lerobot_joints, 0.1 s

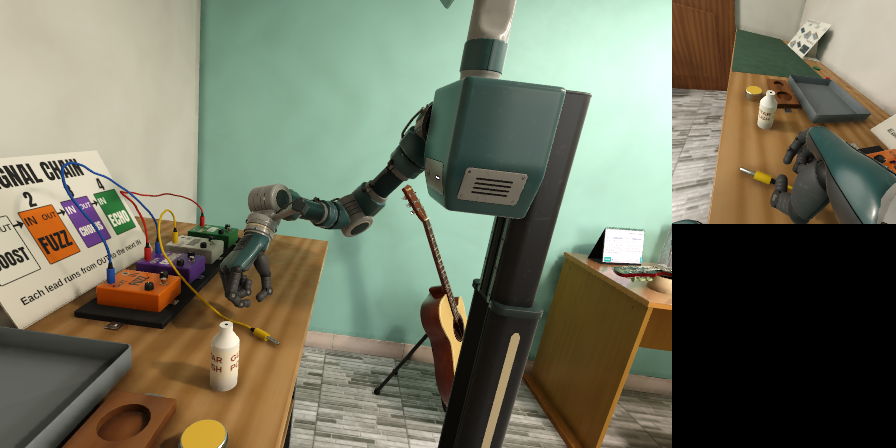R joints 31 24 -51 105 57 -67 6, 418 95 56, -29 22 -93, 58 81 0, 7, tips 18 31 106, 18 63 108, 6 44 74, -10 41 66, -22 40 59. Torso joints 750. Base. Camera 290 716 399, -1 -97 -26, -99 -2 12
{"j1.pos": 30.9, "j2.pos": 23.7, "j3.pos": -50.8, "j4.pos": 105.2, "j5.pos": 57.5, "j6.pos": -66.8, "j7.pos": 6.4, "grip.pos": 8, "thumb_x.pos": 17.8, "thumb_y.pos": 31.0, "thumb_z.pos": 106.3, "index_x.pos": 18.2, "index_y.pos": 62.9, "index_z.pos": 107.7, "middle_x.pos": 6.2, "middle_y.pos": 43.6, "middle_z.pos": 74.3, "ring_x.pos": -9.7, "ring_y.pos": 40.8, "ring_z.pos": 65.6, "little_x.pos": -21.5, "little_y.pos": 39.6, "little_z.pos": 59.0, "t1.pos": 749.5, "forward.pos": 0.0, "left.pos": 0.0, "turn_left.pos": 0.0}

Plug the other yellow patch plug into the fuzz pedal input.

{"j1.pos": 29.2, "j2.pos": 23.2, "j3.pos": -50.8, "j4.pos": 101.9, "j5.pos": 59.0, "j6.pos": -64.5, "j7.pos": 4.7, "grip.pos": 7, "thumb_x.pos": 17.8, "thumb_y.pos": 30.2, "thumb_z.pos": 106.6, "index_x.pos": 18.1, "index_y.pos": 62.7, "index_z.pos": 107.7, "middle_x.pos": 6.1, "middle_y.pos": 43.7, "middle_z.pos": 74.3, "ring_x.pos": -9.7, "ring_y.pos": 40.8, "ring_z.pos": 65.8, "little_x.pos": -21.3, "little_y.pos": 39.6, "little_z.pos": 59.1, "t1.pos": 749.6, "forward.pos": -0.1, "left.pos": 0.0, "turn_left.pos": 0.0}
